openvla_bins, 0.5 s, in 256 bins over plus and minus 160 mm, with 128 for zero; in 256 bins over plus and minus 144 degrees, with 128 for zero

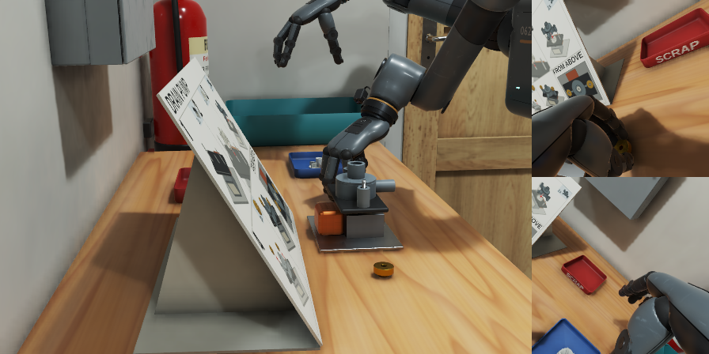R 90 -240 1272, 2 96 27, -98 7 -18, 96, tips 17 -13 122, 29 106 123, 6 107 125, -18 107 121. L 138 26 1097, 1 96 27, 82 -16 55, 18, tips 17 -31 123, 25 -65 124, 6 -66 124, -14 -43 57. Camera 341, -2 -96 -27

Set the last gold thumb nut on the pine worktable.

128 128 128 128 128 128 255 128 128 128 128 128 128 128 128 128 128 128 128 128 129 129 128 128 128 89 127 139 129 129 120 129 128 120 129 128 128 131
